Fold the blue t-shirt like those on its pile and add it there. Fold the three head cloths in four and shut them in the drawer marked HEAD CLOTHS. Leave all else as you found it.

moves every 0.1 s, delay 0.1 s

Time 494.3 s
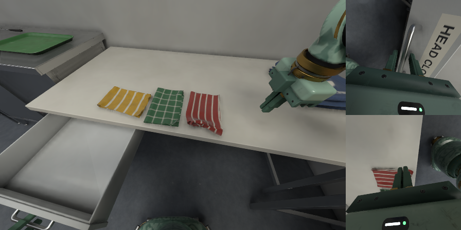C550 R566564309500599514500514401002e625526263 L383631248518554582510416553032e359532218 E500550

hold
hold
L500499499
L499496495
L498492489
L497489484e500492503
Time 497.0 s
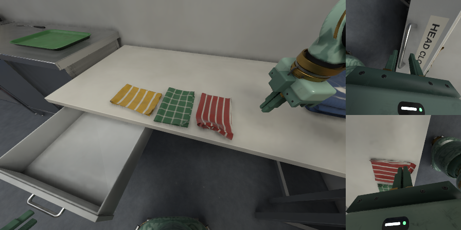C550 R566564310500599514500514401002e625526263 L385625249526554580516416552032e360525219 E500550

L507499515500504500500 B500498521
L507499515501505500500 B501498522
L508499516501505500500 B501499522
L508500517500504500500 B501499523
L509500516500504500500 B500498524
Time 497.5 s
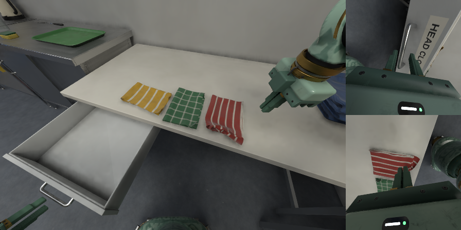C550 R566564310500599514500514401002e625526263 L389625258532554578521416550032e360524219 E500550

L510499516500505500500 B500498524
L511499517500505500500 B501499524
L510500517500505500500 B501499525
L510500517500505500500 B501498525
L511499516500505500500 B501498525
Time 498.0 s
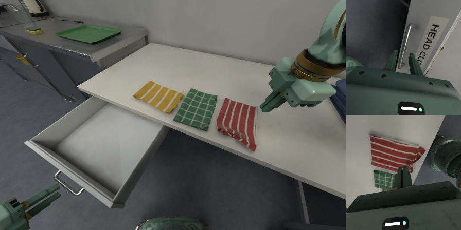C550 R566564310500599514500514401002e625526263 L395625267539554575525416548032e360524221 E500550

L512499517500505500500 B501499524
L511499516500505500500 B500499524
L511499516500505500500 B500498524
L512499515500505500500 B501498524
L512499515500504500500 B501499523
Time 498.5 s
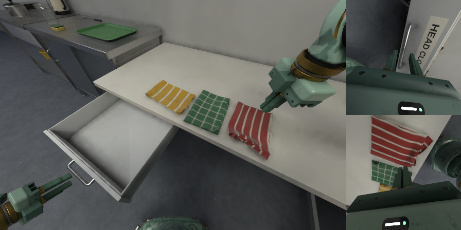C550 R566564310500599514500514401002e625526263 L401625276546554571530416545032e359526222 E500550

L512500514500504500500 B501499523
L511500512500504500500 B501499522
L511499512500504500500 B500499521
L511499512500504500500 B500499520
L510499510500504500500 B501498519
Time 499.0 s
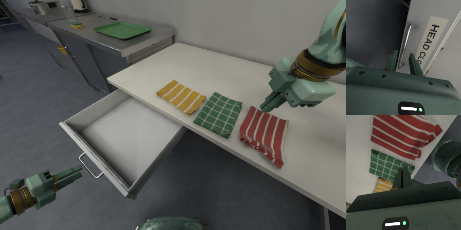C550 R566564310500599514500514401002e625526263 L407625283551554567533416543032e359529224 E500550

L509499510500503500500 B501498517
L509499509500503500500 B500499516
L509500508500503500500 B500500515
L507500507500503500500 B500499513
L507500507500502500500 B501499512
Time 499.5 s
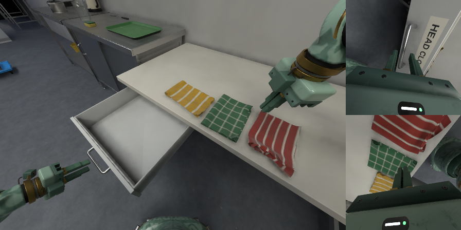C550 R566564310500599514500514401002e626526263 L412625288555554564535416541032e359532225 E500550

L507499505500502500500 B501499510
L505499504500502500500 B500500508
L504499503 B500500507
L503499502 B500500506
L502500502500501500500 B500500504
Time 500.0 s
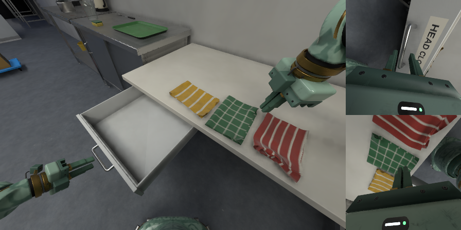C550 R566564310500599514500514401002e625526263 L414625290556554562537416540032e359534226 E500550

hold
hold
hold
B500500501
B500499508
B501498522
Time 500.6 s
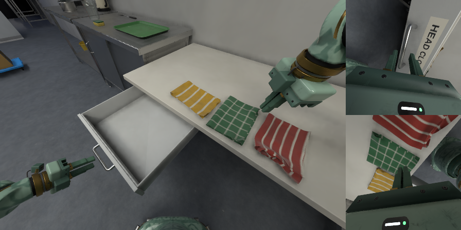C550 R566564310499599514500514401002e625526263 L414625291557554562537416540032e358534226 E500550

B502498538
B502497551
B502496561
B502495568
B502495571
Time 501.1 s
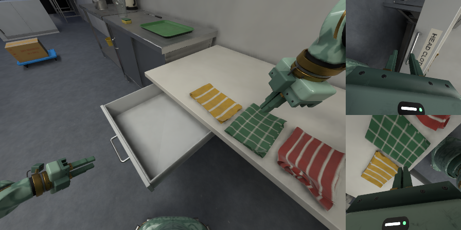C550 R566564310499599514500514401002e625526263 L414625291557554562537416540032e358534226 E500550

B503495570
B503496564
B502497555
B501497543
B501498528
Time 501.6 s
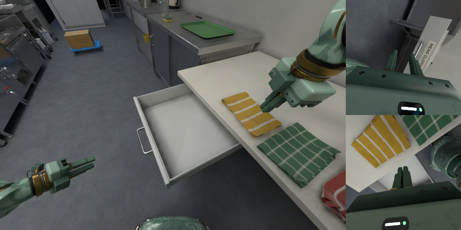C550 R566564310500599514500514401002e625526263 L414625290557554562537416540032e359534226 E500550

B501499512
hold
hold
hold
hold
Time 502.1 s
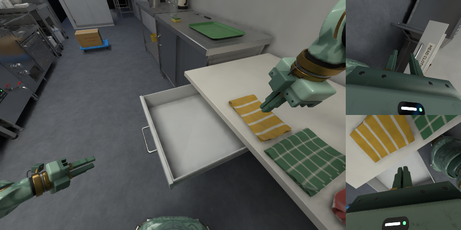C550 R566564310500599514500514401002e625526263 L414625291557554562537416540032e358534226 E500550

R503500508499498500540
R506500518498496500540
R508502528496494499527
R511504536495492499500
R512505539494491499500
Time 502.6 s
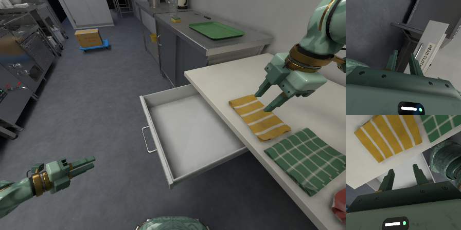C550 R570565321499600508509508401050e622527269 L414625291557554562537416540032e359534226 E500550

R513507539494491499500
R514509539495492499500
R514511538496492499500
R514516536497492499500
R514521534498493499500
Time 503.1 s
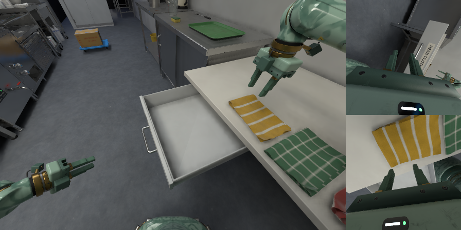C550 R577571341500600497524497403050e612530281 L414625291557554562537416540032e359534226 E500550

R513526532498495499500
R512528528498495499500
R510525522499496499500
R507518515500497499500
R504509507
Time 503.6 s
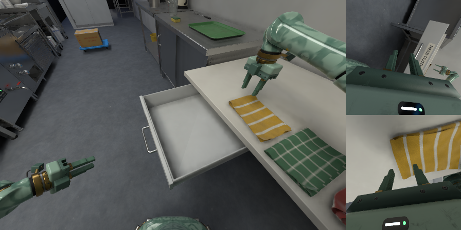C550 R583584354502600493532492406050e602538290 L414625290557555562537416540032e358534226 E500550

R501503502
R500500500
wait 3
R500499500
R499499501
hold
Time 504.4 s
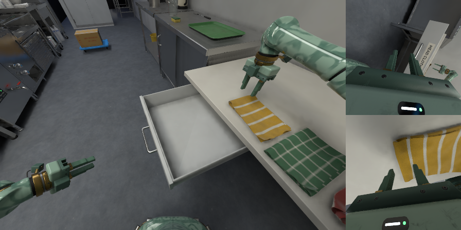C550 R583585355502600493532493406050e602538290 L414625291557554562537416540032e358534226 E500550

hold
R500499499
hold
R500502499
R500506499
R500512499
R499517499
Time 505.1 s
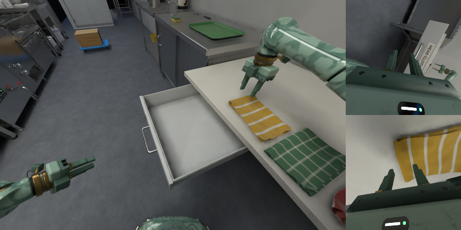C550 R583586355502600493532493406050e602540290 L414625291557554562537416540032e358534226 E500550

R499519498500499499500
R499515499
R500509499
R500503499
hold
